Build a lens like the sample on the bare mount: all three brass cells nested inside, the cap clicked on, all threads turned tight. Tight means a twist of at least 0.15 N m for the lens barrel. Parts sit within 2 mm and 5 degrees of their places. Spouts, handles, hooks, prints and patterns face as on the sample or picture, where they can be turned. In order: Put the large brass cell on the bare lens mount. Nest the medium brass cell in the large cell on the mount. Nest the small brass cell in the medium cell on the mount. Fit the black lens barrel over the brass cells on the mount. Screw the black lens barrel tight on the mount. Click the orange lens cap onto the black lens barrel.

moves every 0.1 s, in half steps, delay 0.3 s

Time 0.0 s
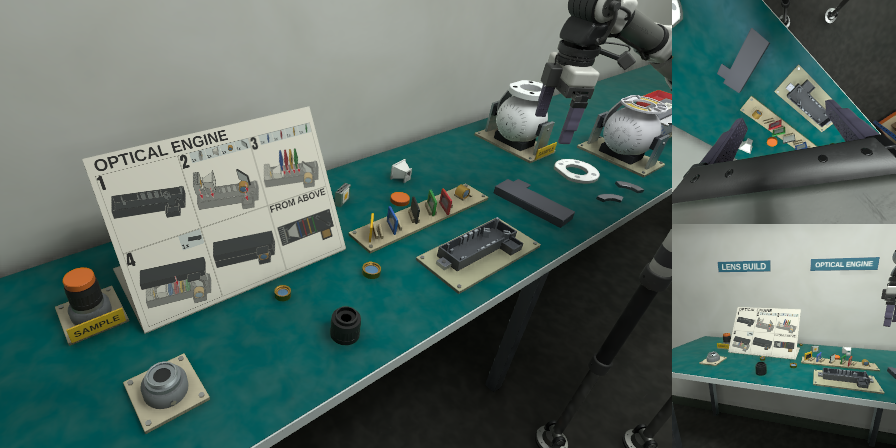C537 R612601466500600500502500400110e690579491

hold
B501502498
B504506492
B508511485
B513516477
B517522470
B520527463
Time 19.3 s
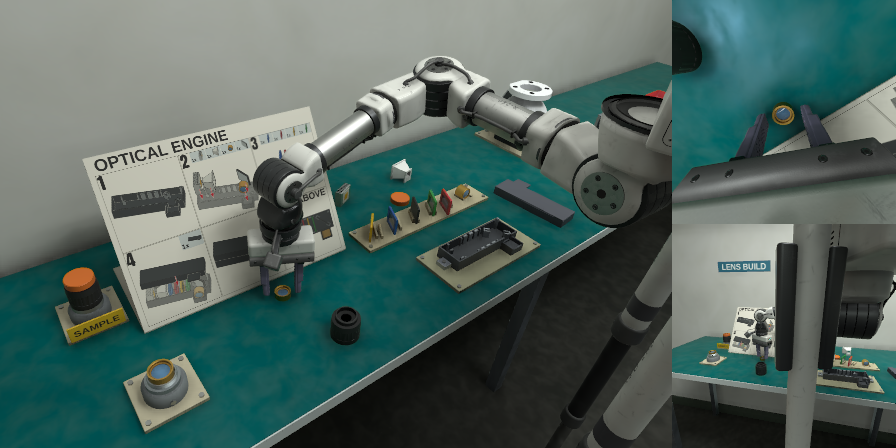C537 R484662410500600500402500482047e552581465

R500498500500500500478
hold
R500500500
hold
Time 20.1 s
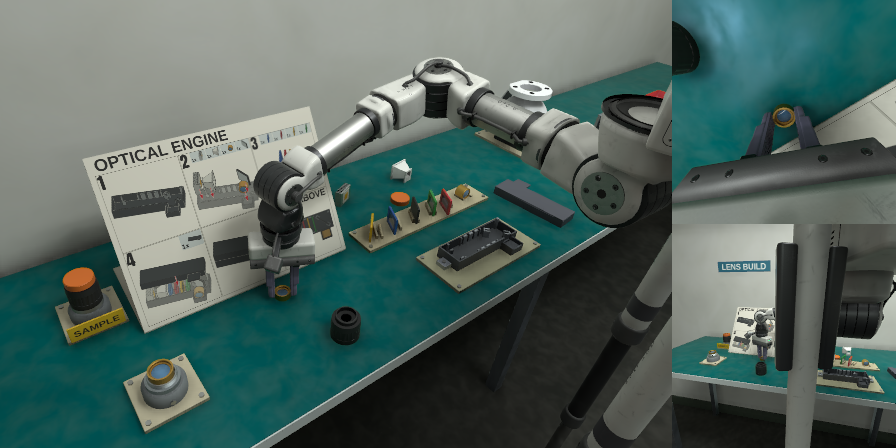C537 R484663410500600500402500482029e552582465

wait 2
R495488496500506500500
R491476489500514500500
R478472469500520500500
R463472450500524500500
R448470433500528500500
R442470422500528500500
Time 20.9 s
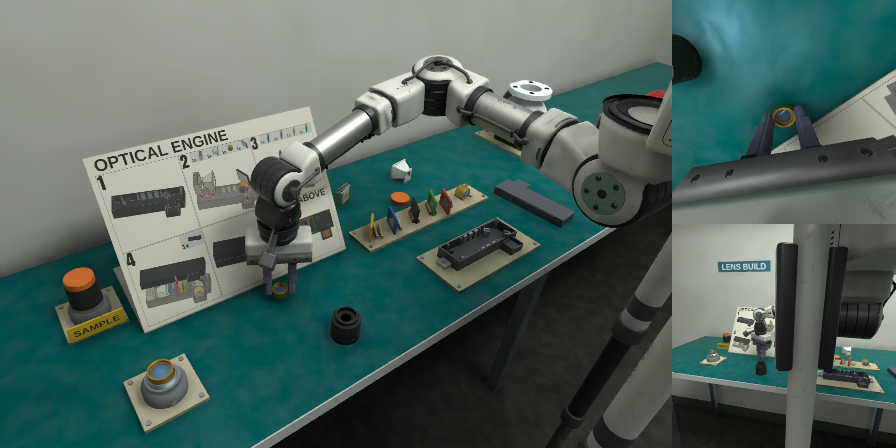C537 R481659407500600499400500491029e549580463

R438472418501528502500
R438472418501528502500
R438472418500528500500
R439472420500528500500
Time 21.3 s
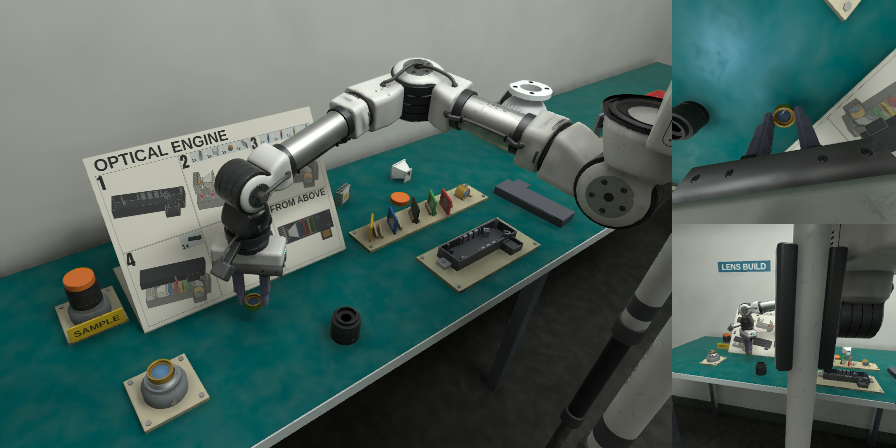C537 R469652391500600500401500512029e536578449

R439472420499528503500
R439472420499528503500
R443478424500528500500
R450488432500528500500
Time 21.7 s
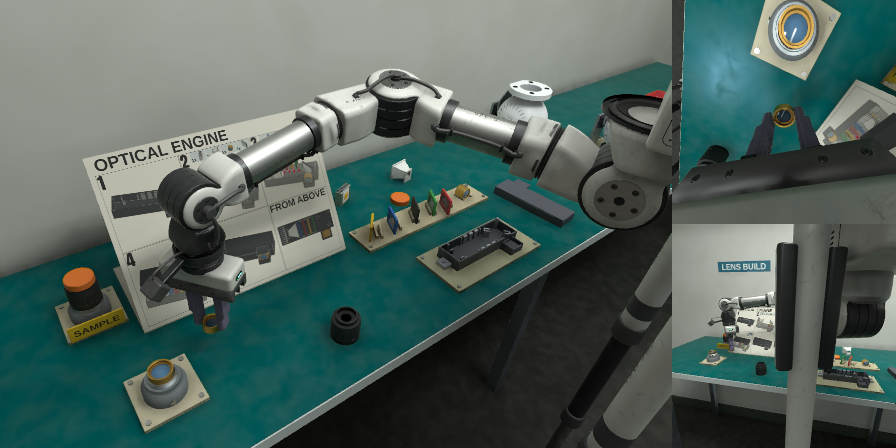C537 R455646373500600500406500533029e525577430

R465504453501526502500
R479518475499522503500
R491518492498512501500
R496512497500504500500
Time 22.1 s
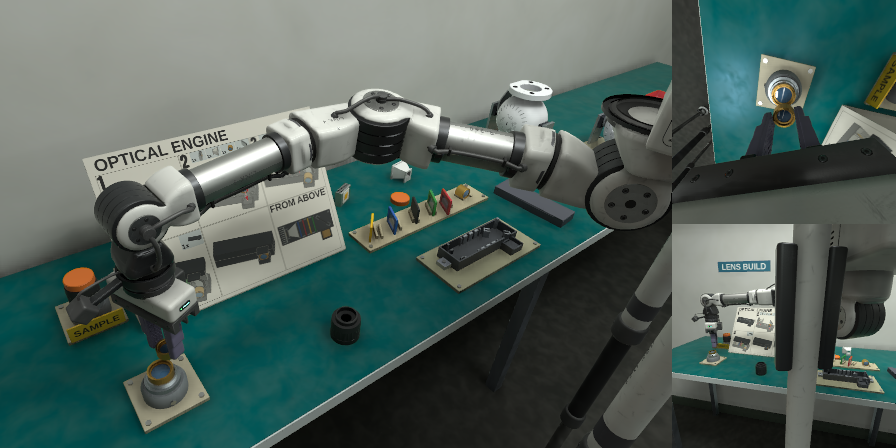C537 R445644359501600500415500552029e518578410

R502506499
hold
hold
hold
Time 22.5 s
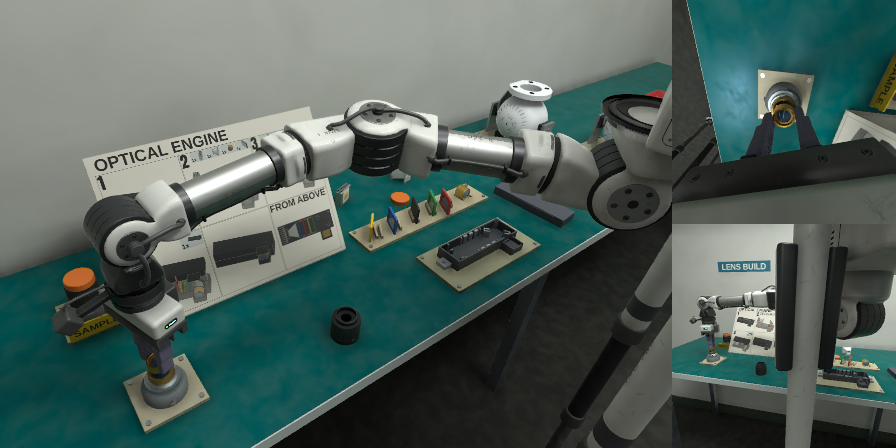C537 R443647358500600500418500557029e518580408

hold
R500506500
R501512502
R501514502
R500510500
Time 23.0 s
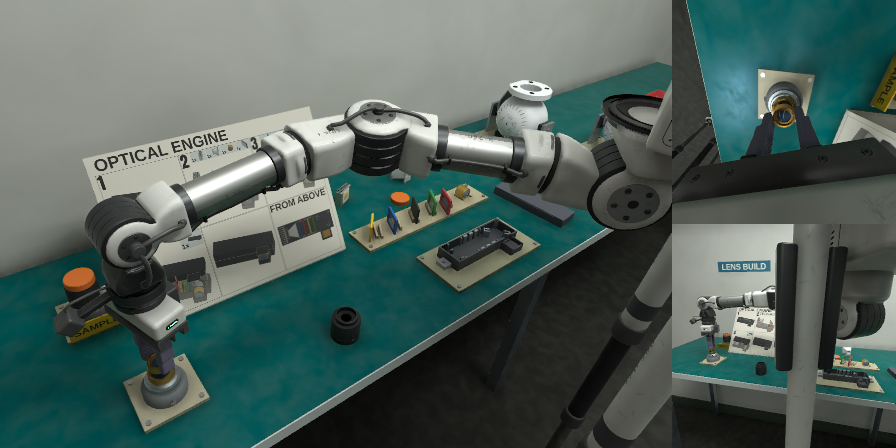C537 R444647358500600500418500557029e518580409

R500508500
R500508500
hold
R500504500
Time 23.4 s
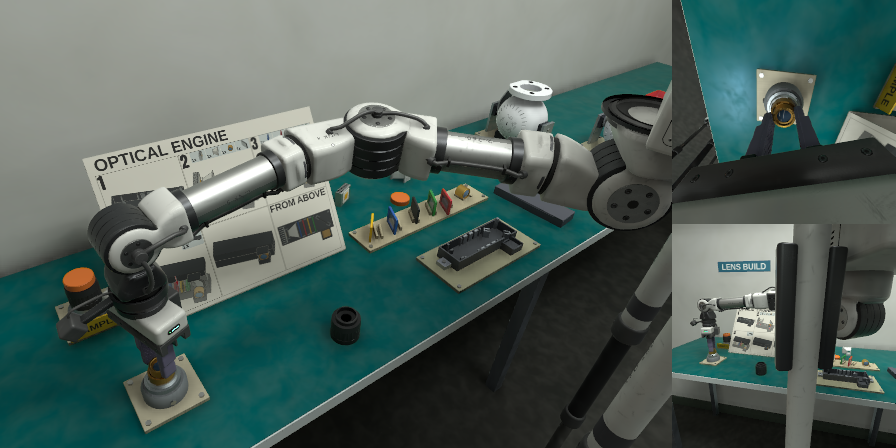C537 R444650358500600500418500557029e518582409

hold
hold
R500500500
hold
hold
hold
R500500500500500500511
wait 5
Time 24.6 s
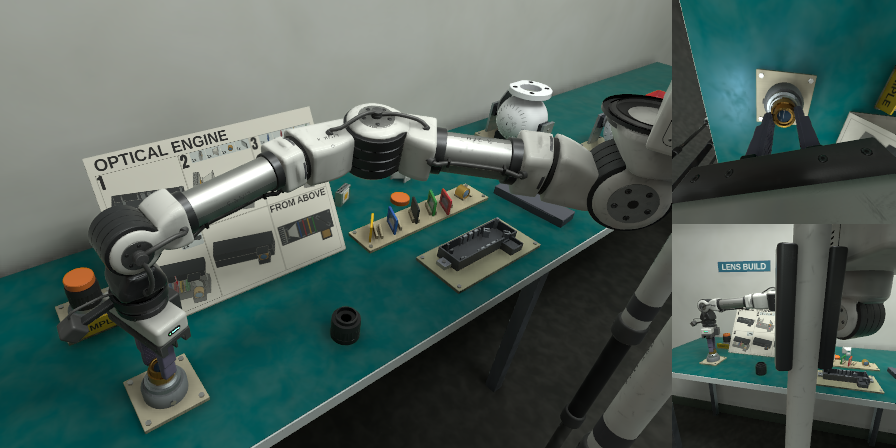C537 R444650358500600500418500557029e518582409

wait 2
R501486502497506502500
R506472506493512504500
R519464526492516507500
R538468547492520507500
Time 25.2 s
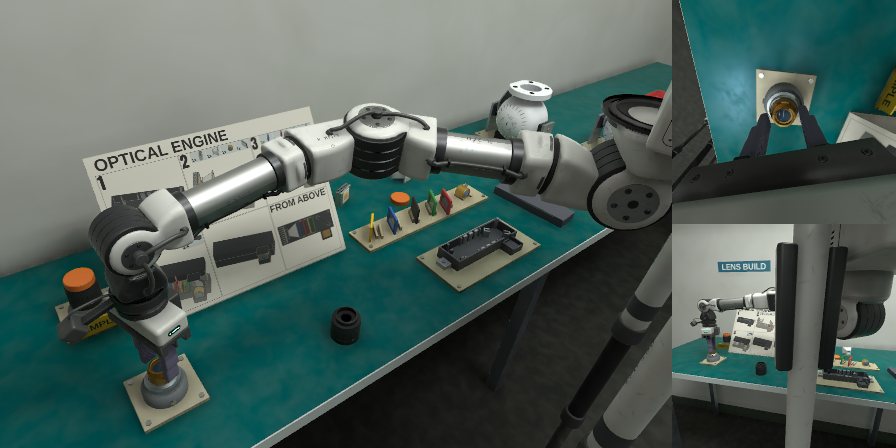C537 R444650358500600500418500558040e518581410

R552476565492520507500
R560484574492518507500
R564492577492520507500
R565494578492520507500
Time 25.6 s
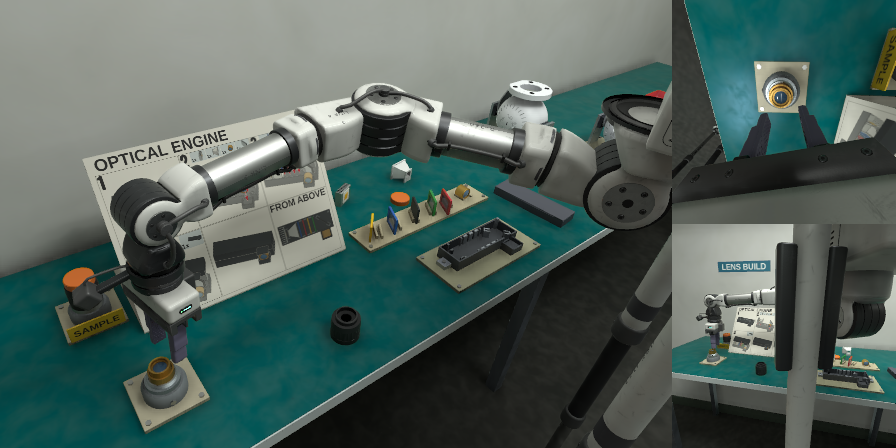C537 R450643365494600494427500568040e524576428

R563496579493518508500
R562496578493518508500
R564496577493520508500
R565498578493520508500
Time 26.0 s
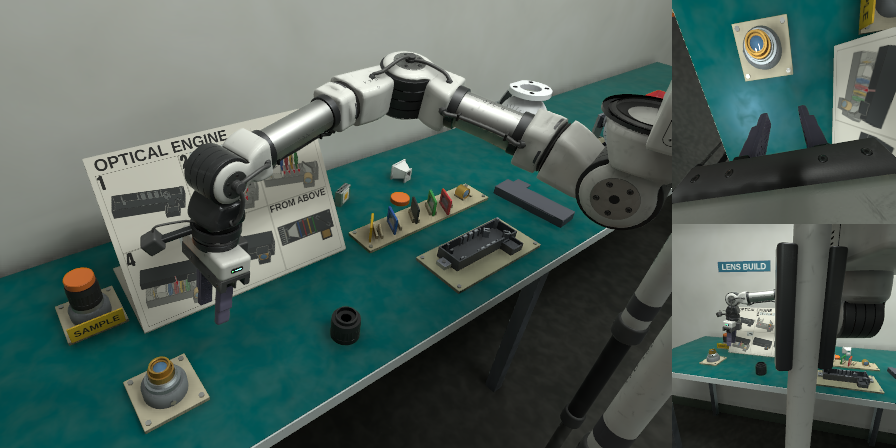C537 R464640382487599490437500578040e539572451

R565498578493518508500
R564496577495518507500
R564496577495520507500
R562496578496520509500
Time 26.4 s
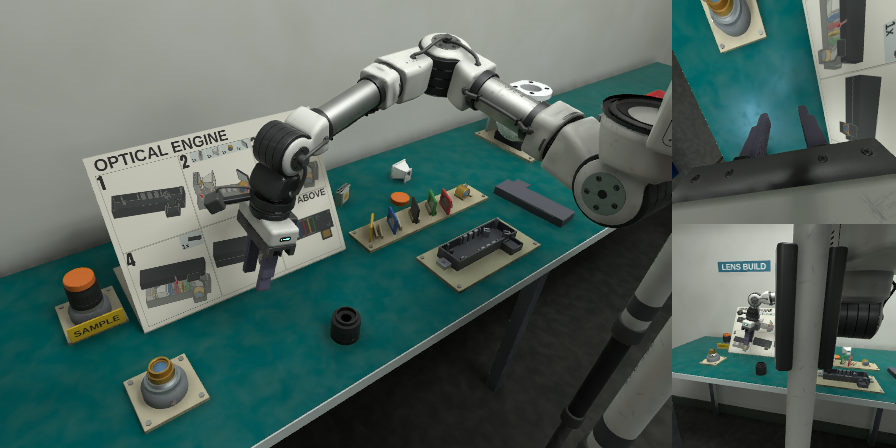C537 R478640399478597488449500586040e559570468

R562496578496518509500
R564496577496518509500
R564496577496520509500
R564496577497520511500
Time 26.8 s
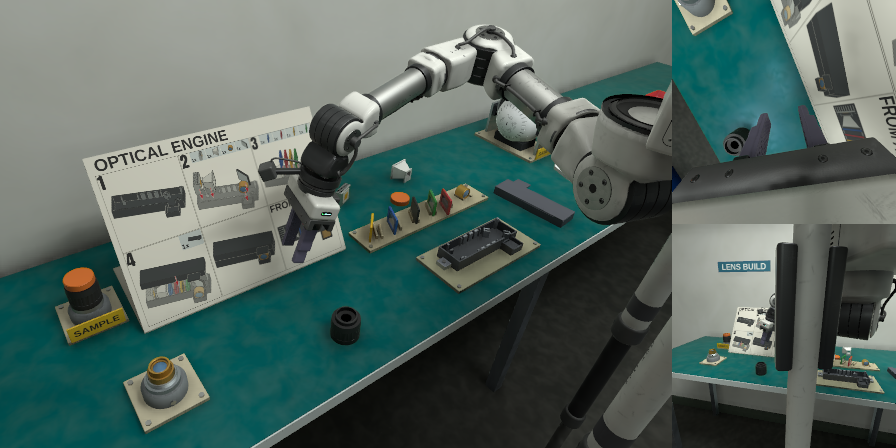C537 R492638415469594488462500593040e583569479

R562498578499518510500
R560498579499518510500
R553500582497520511500
R547504588499520510500
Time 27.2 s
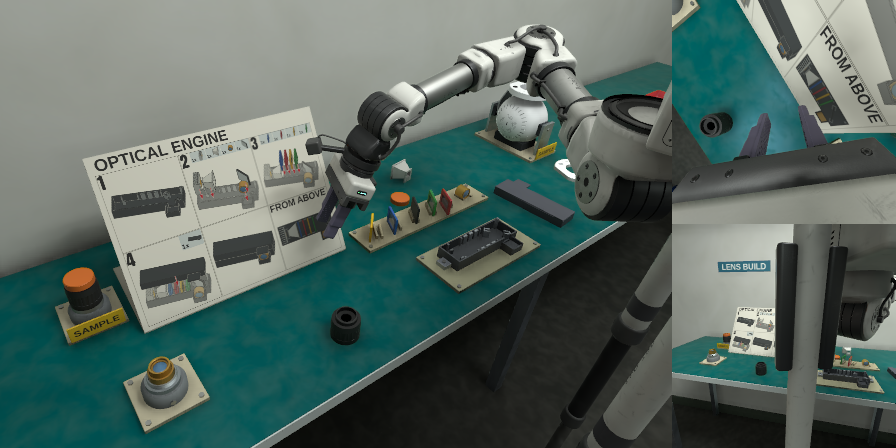C537 R506637432460591490476500597040e609570482

R530510593499520510500
R510516595499518510500
R491522594
R475524590501504502500
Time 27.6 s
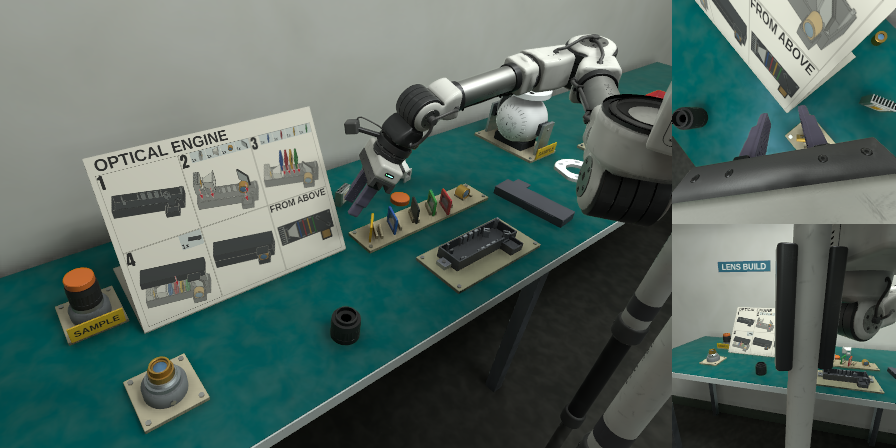C537 R517638450452588496491500600040e632574479

R459526585
R449528581
R441528575
R434526567
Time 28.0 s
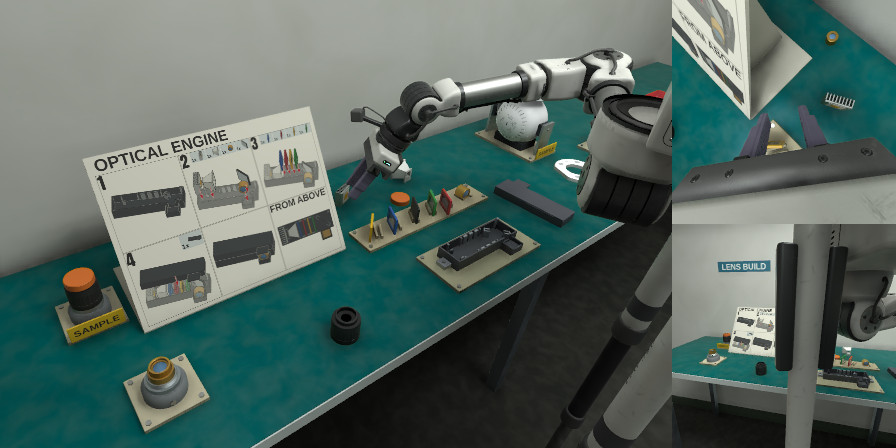C537 R514643471448586499498500600040e632580480

R424524557
R417522549
R416522538
R422522528
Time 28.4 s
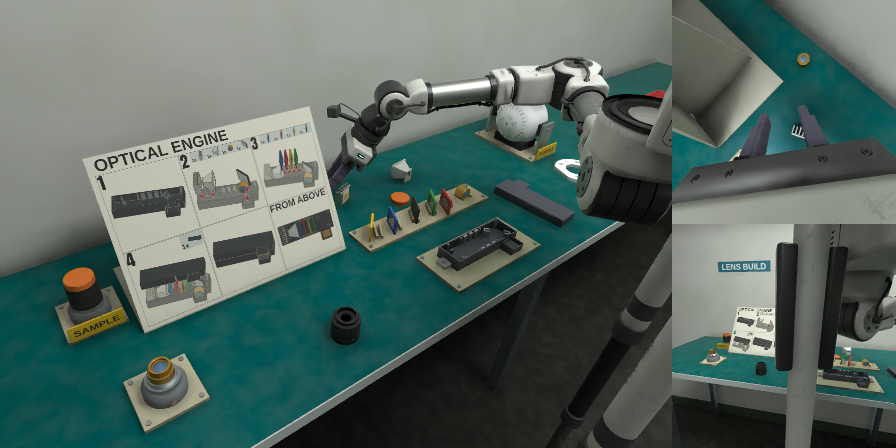C537 R500649487449586499498500600040e617586483

R442524519
R463524512
R482518505
R493510499
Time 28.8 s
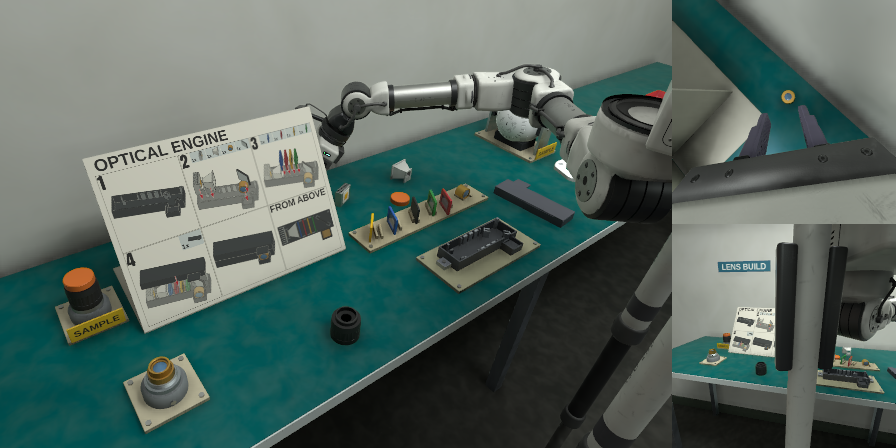C537 R484654494449586499498500600040e601590483

hold
hold
hold
R491510500
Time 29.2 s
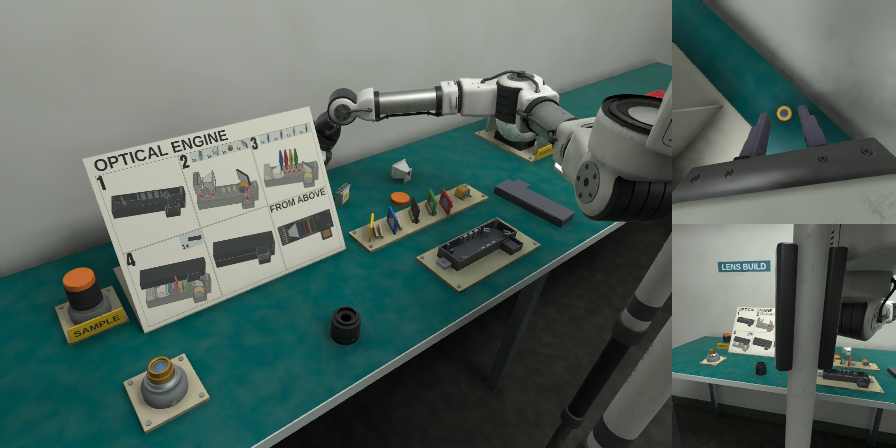C537 R480657496449586499498500600040e598592483

R484520500
R487522498
R495516498
R500508500
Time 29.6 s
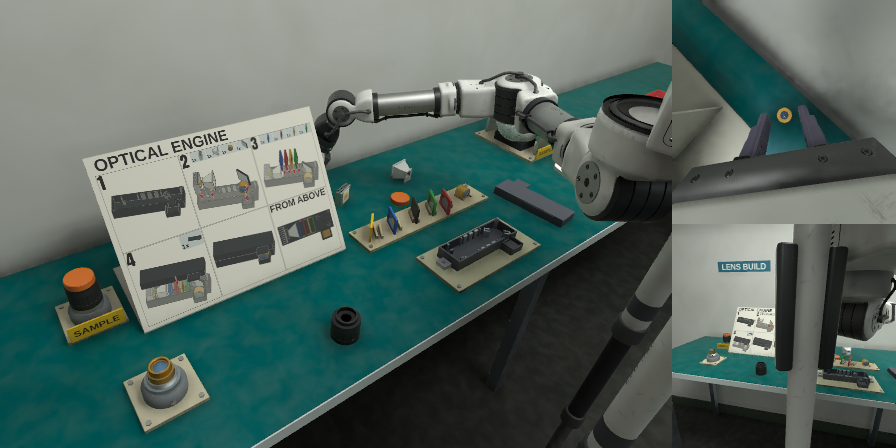C537 R478660496449586499498500600040e596593483

hold
hold
R500500500500500500478
hold
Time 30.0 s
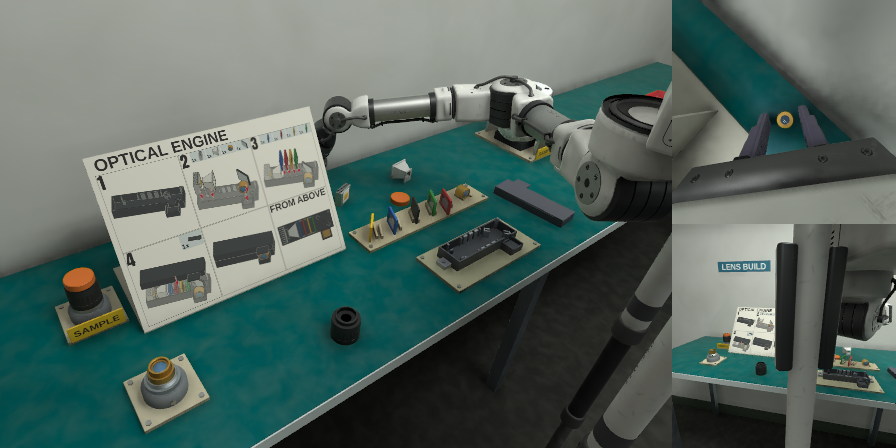C537 R478662495449586499498500600040e596595483

hold
hold
hold
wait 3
R500500500500500500495
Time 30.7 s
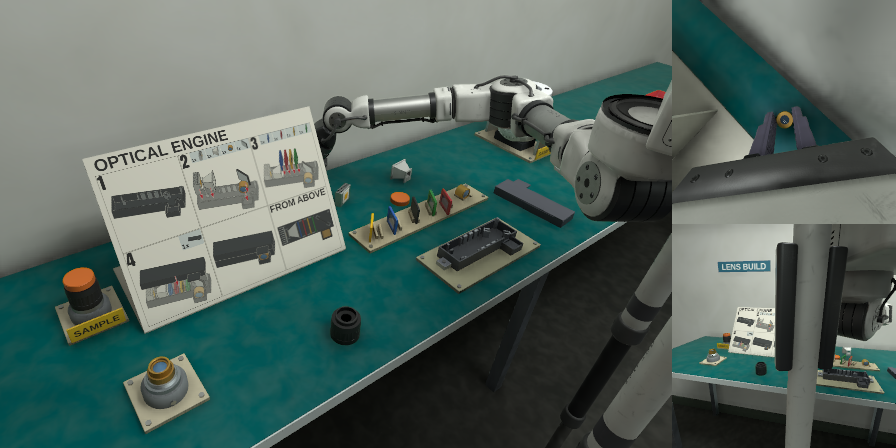C537 R478662495449586499498500600022e596595483

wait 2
R503486498
R511472496
R532462487
R553460477
R572458469
R586458461
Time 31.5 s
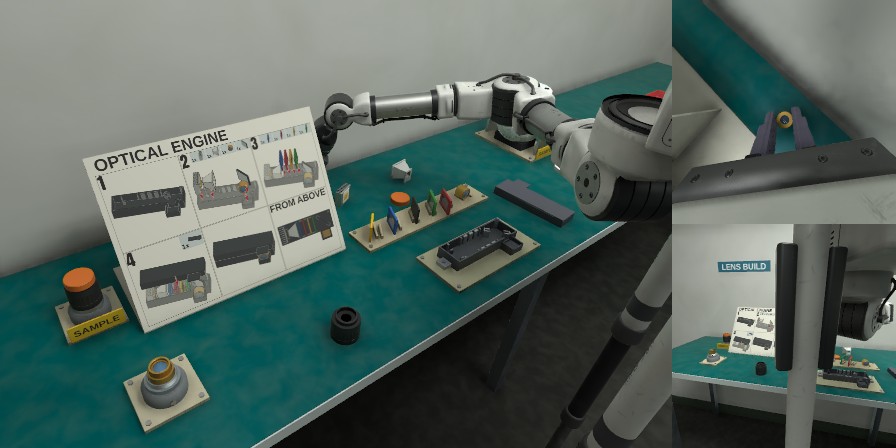C537 R480658495449586499498500600022e600591483

R588458453
R585460443
R577464433
R571466426
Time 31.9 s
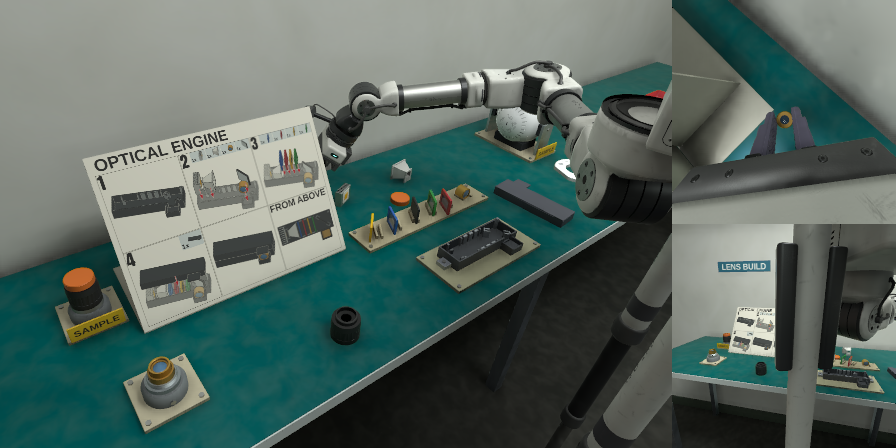C537 R496649487448586500498499600022e618584483

R561466417
R550470410
R529476401
R507482395499496498500
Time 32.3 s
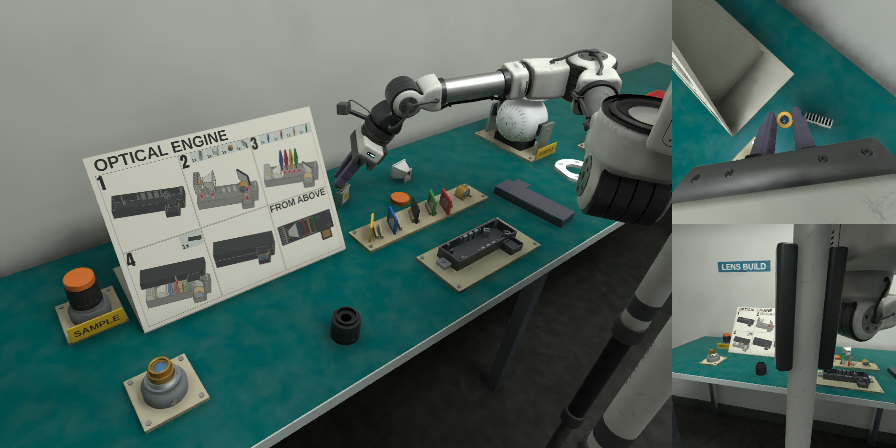C537 R512640472448586500498499600022e633576479

R482488395499486498500
R462492400498474501500
R445498407498468501500
R436502410500468500500
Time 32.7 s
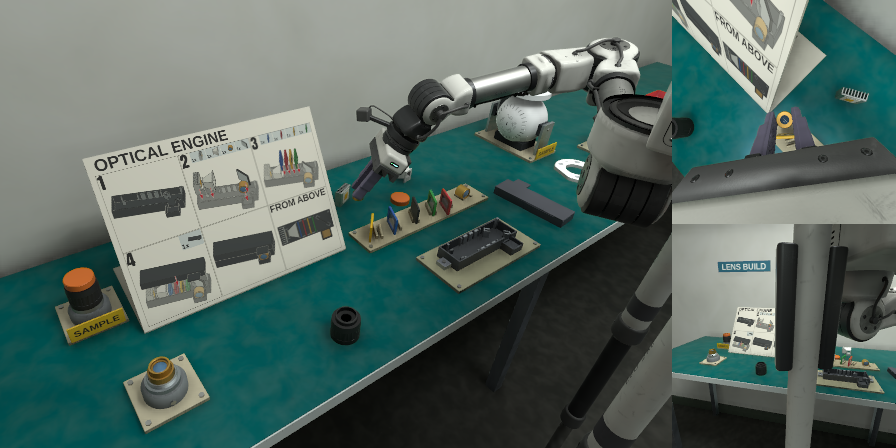C537 R517635451449586498496499600022e630572479

R431504415500470500500
R430506416500470500500
R430504416498468501500
R431504415498468501500
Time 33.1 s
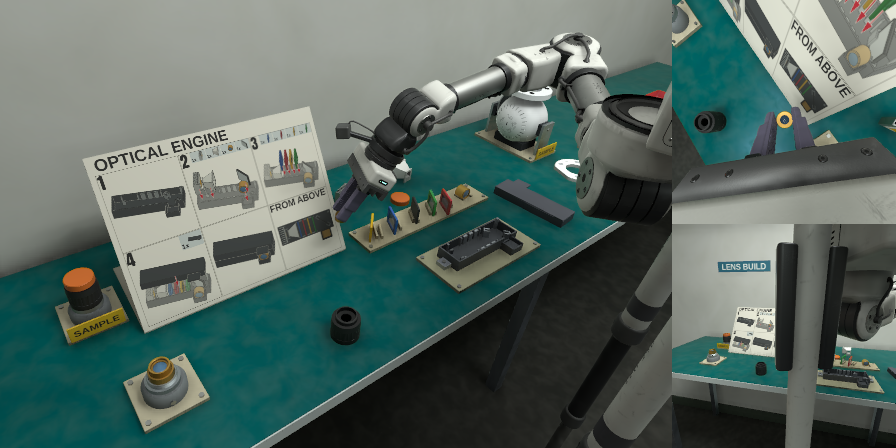C537 R505635430451586486473500596022e608573483

R431504417501468502500
R431504417501468502500
R430502416498470501500
R431502415498470501500
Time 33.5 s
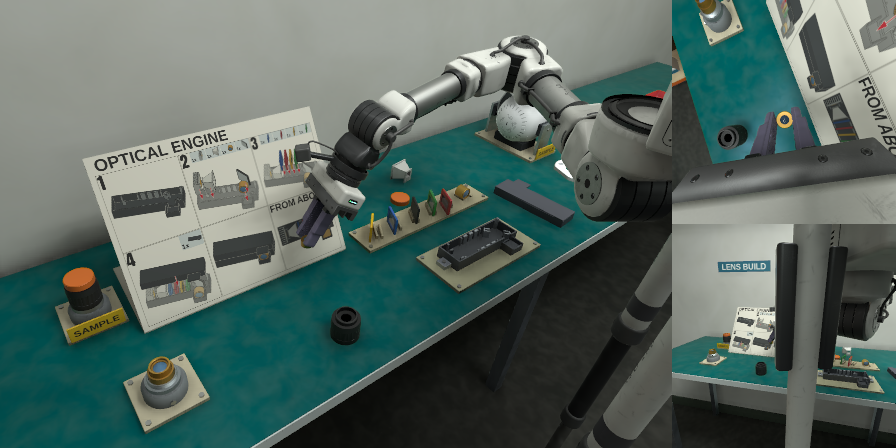C537 R490636412456586475451500587022e584576480

R432504416500470500500
R432504416500470500500
R430502416501468502500
R430504416499468503500
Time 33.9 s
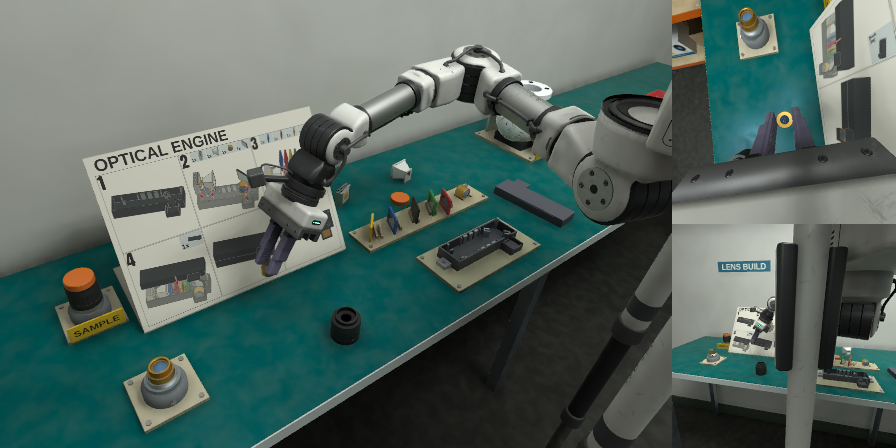C537 R474637394463586465432500573022e562580471

R431504417498470501500
R433506418500470500500
R438508422500470500500
R443510431499470503500
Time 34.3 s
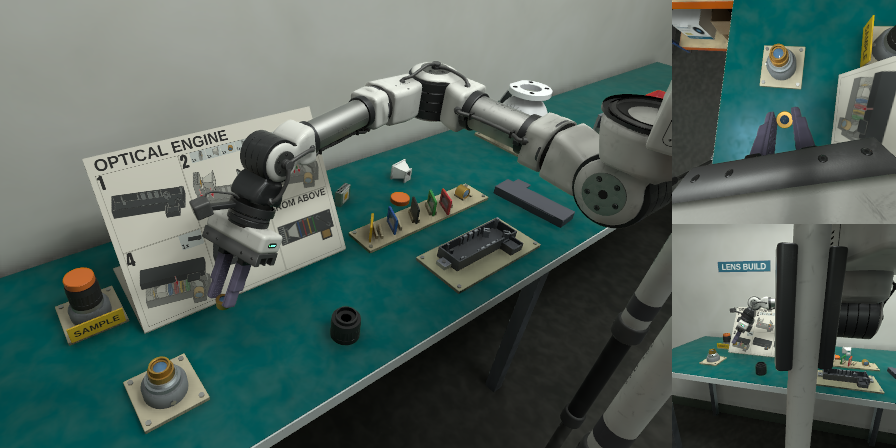C537 R459638375472586457416500555022e542585456

R458514450499472503500
R473516469500476500500
R488514486500486500500
R495508496
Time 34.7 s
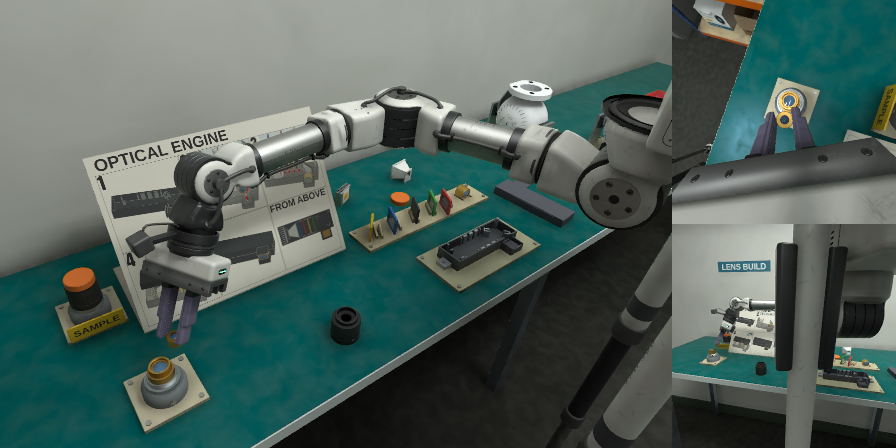C537 R446640359483586451406500534022e529590439

R498504501
R501502502
hold
hold
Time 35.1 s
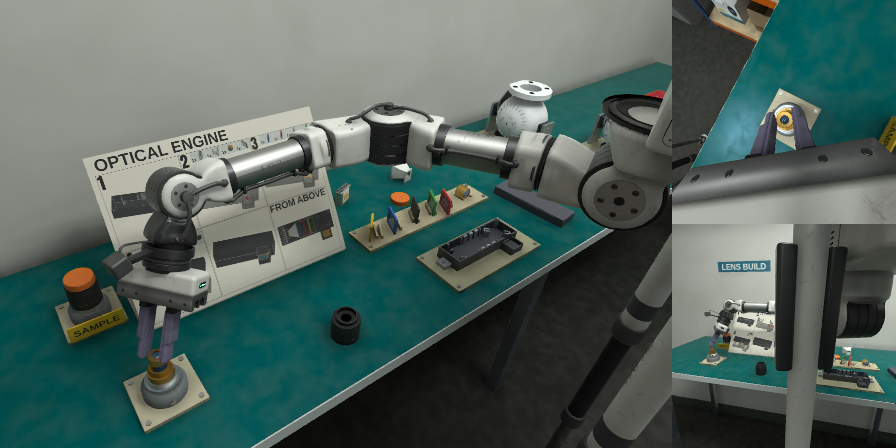C537 R443643357487586450403500525022e527591435

R500500500
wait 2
R500506500
R499514498
R499514498
R500510500
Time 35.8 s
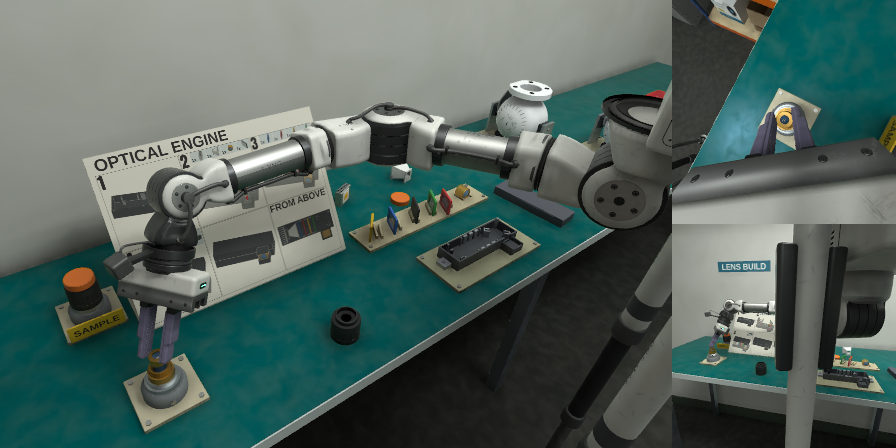C537 R443643357487586450403500526022e527592435

R501508502
R501508502
hold
hold
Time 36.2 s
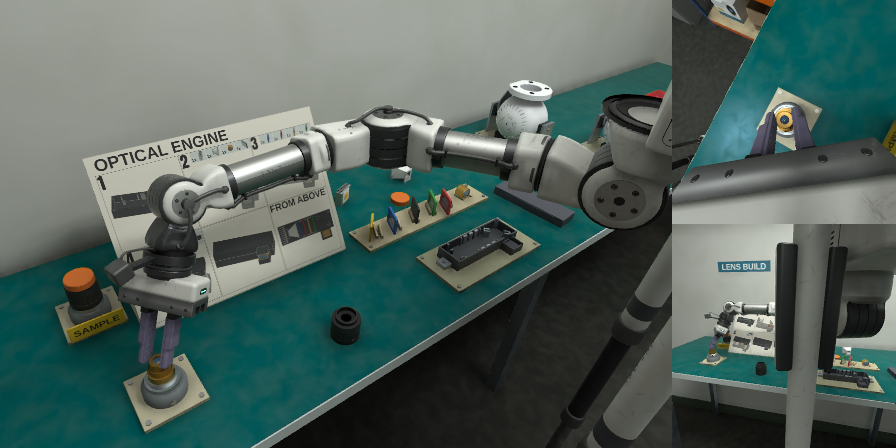C537 R443646357487586450403500526022e527593435

R500500500
hold
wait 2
R500500500500500500511
hold
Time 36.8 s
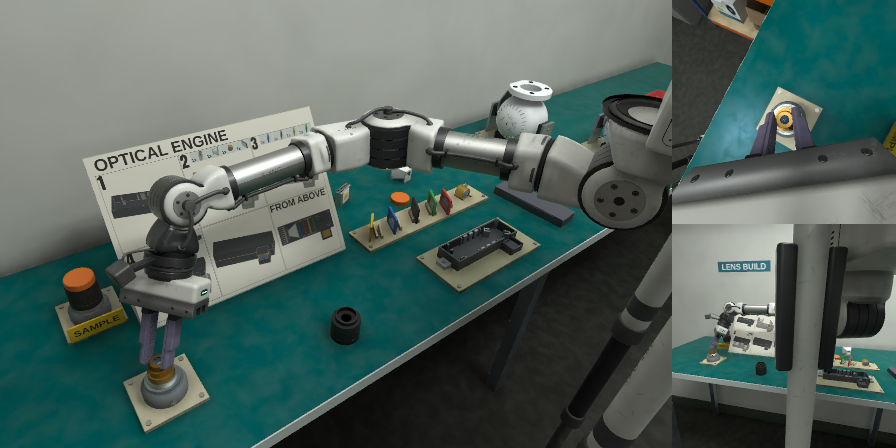C537 R443646357487586450403500526022e527593435

hold
hold
hold
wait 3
R500486500506488499532
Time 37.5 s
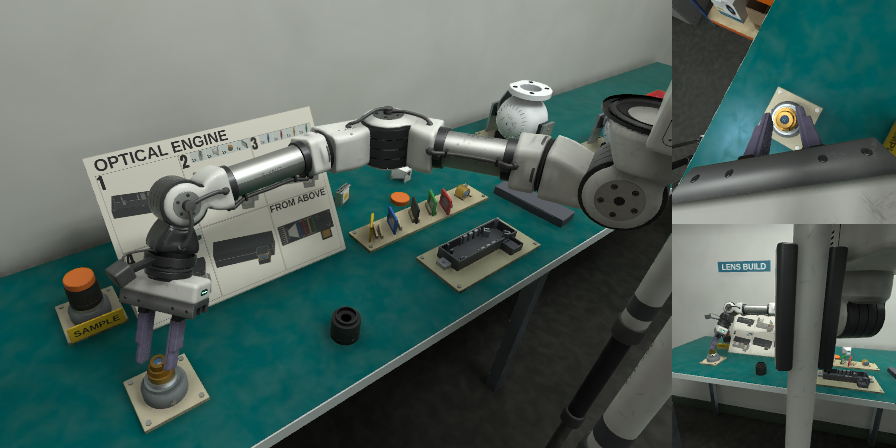C537 R443646357487586450403500526033e527593435

R506470503511478499500
R529464511513472499500
R552470523515468498500
R572486535517466497500
R587502540518466499500
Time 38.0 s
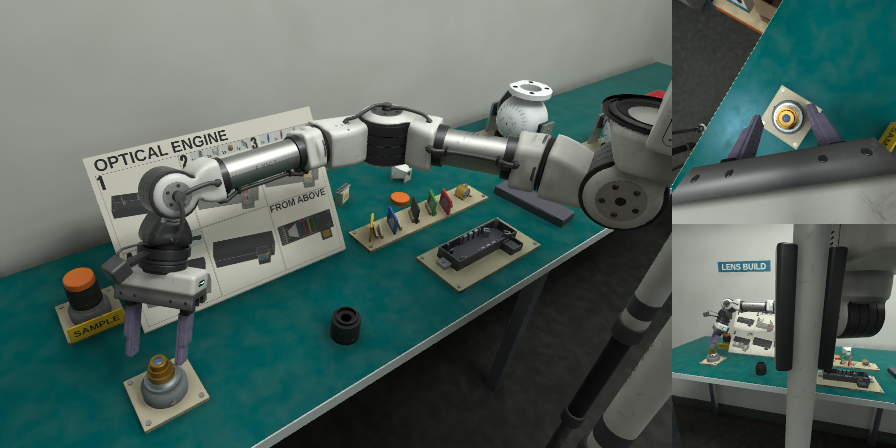C537 R446641358494589455401499512065e525589433

R593510542517466502500
R593510542517466502500
R592510545517466502500
R594512544517466502500
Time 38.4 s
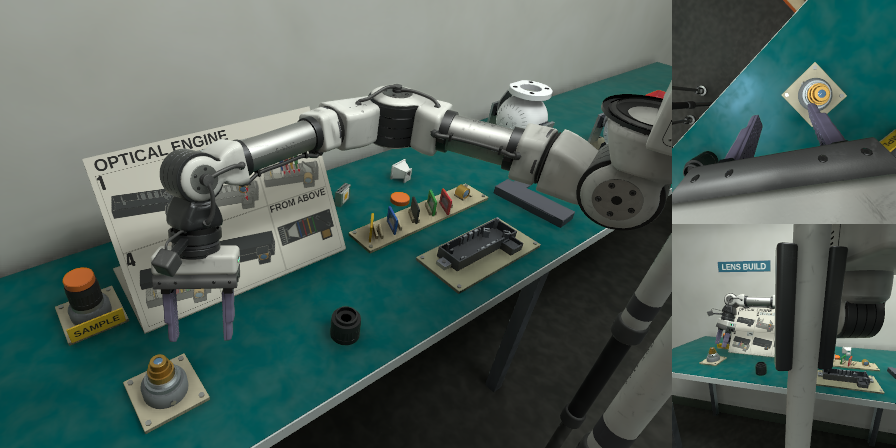C537 R464640366504594466401499487065e531585443

R593512542516468505500
R593510542515468506500
R594512544515466506500
R591512543516466507500
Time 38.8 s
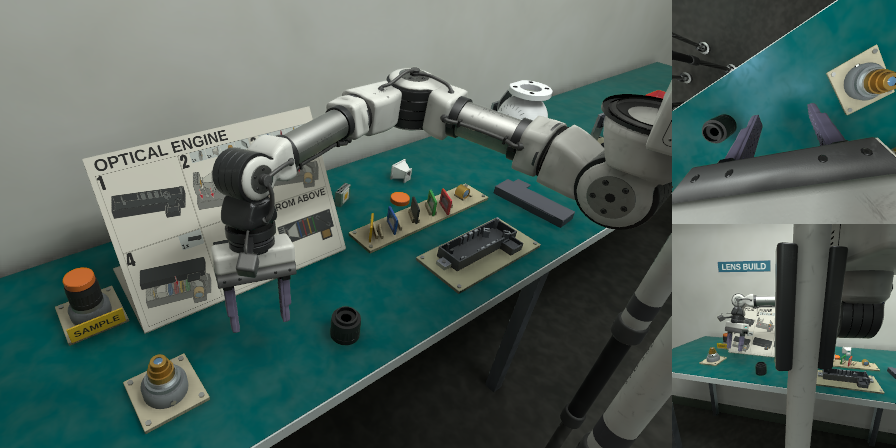C537 R484642375507598480407499462065e540581454

R587514540514466508500
R578516536514466508500
R557520528512470509500
R537522516511474508500
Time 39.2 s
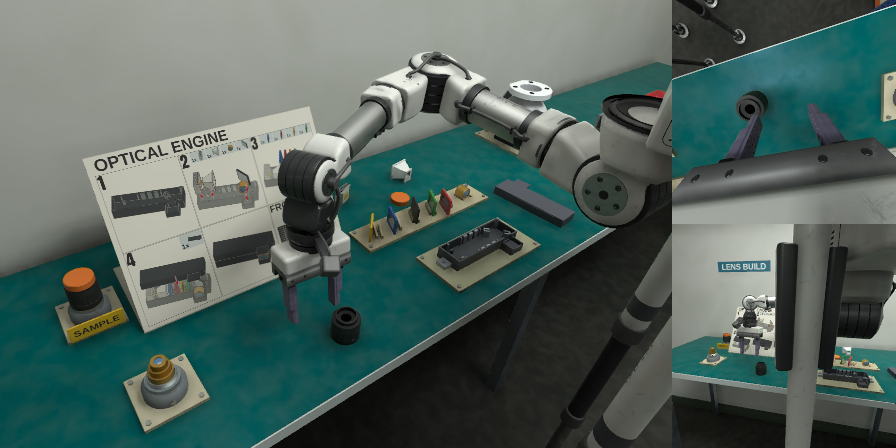C537 R503645384505600492420499440065e550577463

R517518506506484503500
R505510502
hold
R500502500500500500500
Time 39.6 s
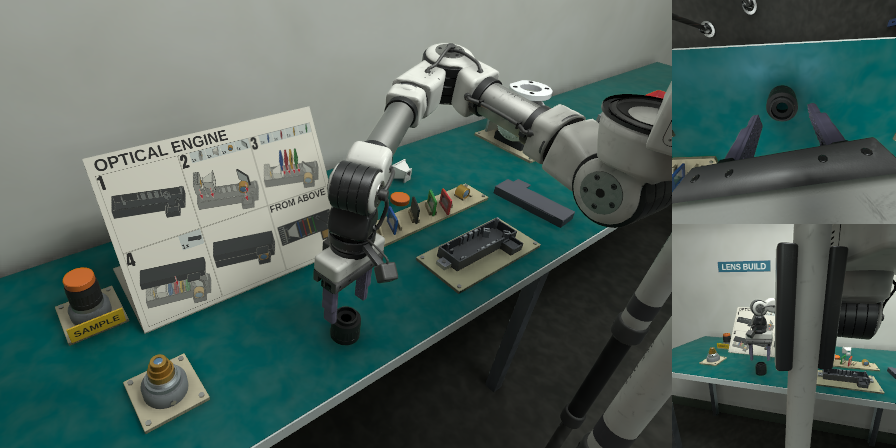C537 R512649388500600500433500426065e555575466

hold
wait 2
R500512500
R498524501
R498534501
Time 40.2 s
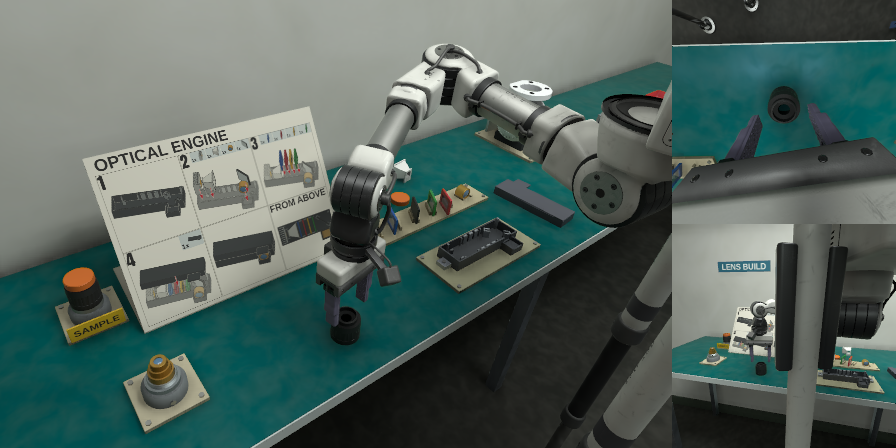C537 R512650388500600500433500426065e555576466

R500538500
R500532500
R500524500
R500518500
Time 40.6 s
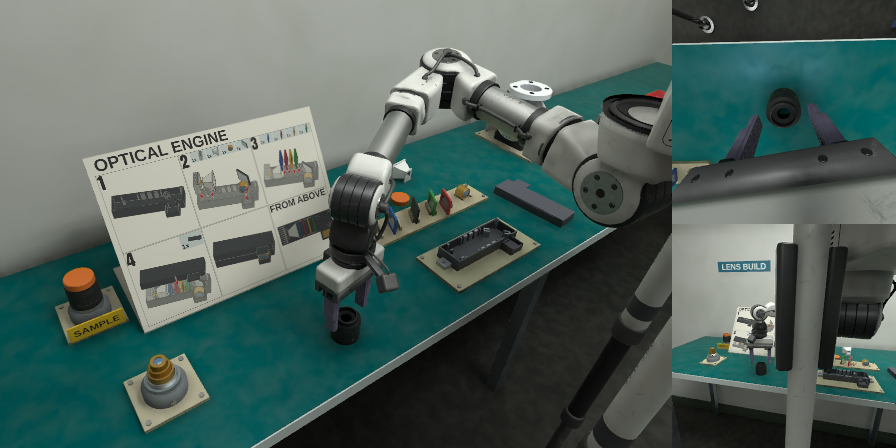C537 R512655388500600500433500426065e554579466

R500512500
hold
hold
R500500500500500500480
